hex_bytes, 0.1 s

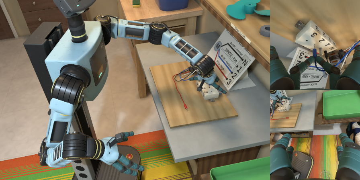R -69 730 505, 71 64 31, 24 19 -95, 112, tips 19 -66 131, 19 66 131, -19 66 131, -19 -66 131. L 309 853 989, 27 86 43, -81 -4 58, 112, tips 19 92 115, 19 -92 115, -19 -8 130, -19 9 131. Base. Camera 947, -5 66 75, 100 8 0

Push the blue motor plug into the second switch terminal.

8008008008008008000008008008008008008008008008008008008008147FE81E800800800000800800800800800800800800800800800800800800800
